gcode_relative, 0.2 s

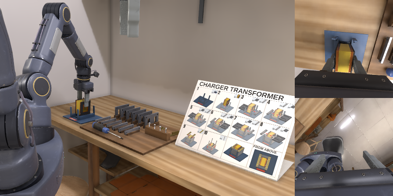R 347 -278 481, 0 0 -100, 0 -100 0, 110. L 239 610 85, -4 7 -100, 59 -81 -8, 47. Base. Camera 260 -889 493, 20 95 -25, 98 -20 3

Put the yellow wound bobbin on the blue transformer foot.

T2 G91 G1 X0.9 Y-1.2 Z-1.9 A0.0 B0.0 C0.0 S36.6
